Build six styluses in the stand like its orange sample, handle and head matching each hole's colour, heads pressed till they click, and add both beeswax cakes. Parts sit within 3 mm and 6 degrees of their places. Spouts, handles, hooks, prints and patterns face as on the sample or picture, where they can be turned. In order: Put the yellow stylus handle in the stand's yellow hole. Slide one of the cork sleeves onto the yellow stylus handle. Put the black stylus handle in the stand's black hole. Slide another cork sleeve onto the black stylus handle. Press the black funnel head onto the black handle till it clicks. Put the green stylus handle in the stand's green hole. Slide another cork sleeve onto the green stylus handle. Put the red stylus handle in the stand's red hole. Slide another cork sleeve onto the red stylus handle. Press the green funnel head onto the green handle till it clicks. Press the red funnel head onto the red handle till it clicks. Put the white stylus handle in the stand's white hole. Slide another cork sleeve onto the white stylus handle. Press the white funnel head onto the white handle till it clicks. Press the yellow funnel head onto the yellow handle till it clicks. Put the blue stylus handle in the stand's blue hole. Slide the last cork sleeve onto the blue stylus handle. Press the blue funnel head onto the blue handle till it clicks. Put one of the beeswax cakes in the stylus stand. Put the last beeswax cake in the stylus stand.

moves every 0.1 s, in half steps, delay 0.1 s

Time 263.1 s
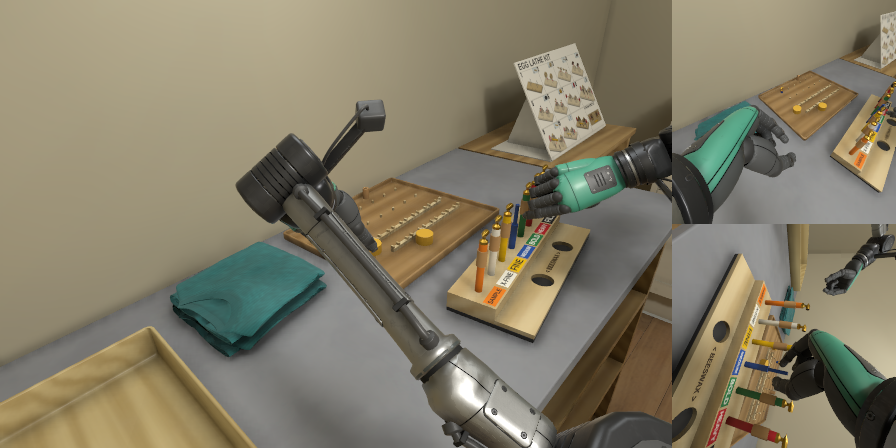C529 R578589417465566567410496458008t515530625i515563625m507543574r490540566l479539559e684556445 L501574374553582522538500408008t516470624i515437625m506457574r490460566l478461559e536573288

R496476501478528491500
R496476501478528491500
R496476501477528494500
R493476501477528494500e476480484
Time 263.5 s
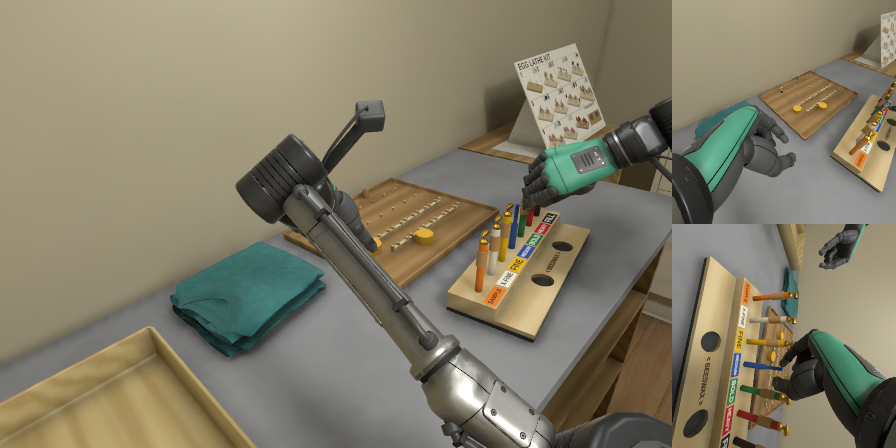C529 R578585417484578560402497478008t515530625i515563625m507543574r490540566l479539559e678552442 L501574374553582522538500408008t516470624i515437625m506457574r490460566l478461559e536573288

R493478501476528495500e478480483
R493478501477528497500
R493478501477528500500
R492480500477528500500
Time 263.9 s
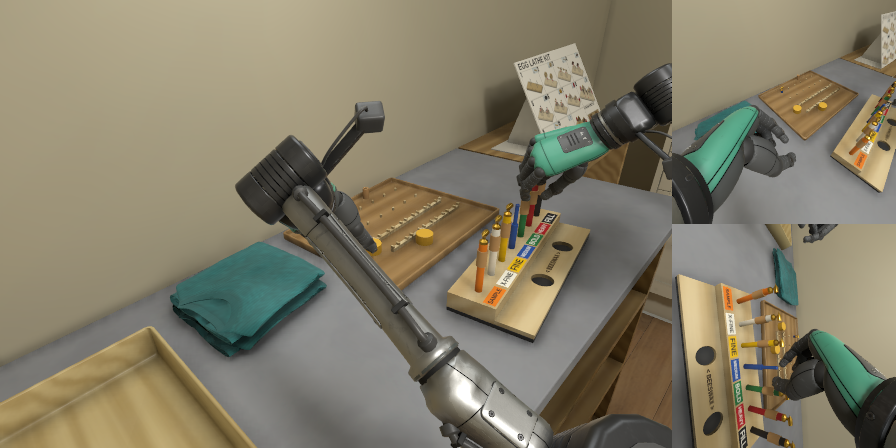C529 R577580417498588547400497500008t515530625i515563625m507543574r490540566l479539559e673549439 L501574374553582522539500408008t516470624i515437625m506457574r490460566l478461559e535574288

R489480500476530501500
R486482500477530502500
R486486500479528504500
R484488498477528505500
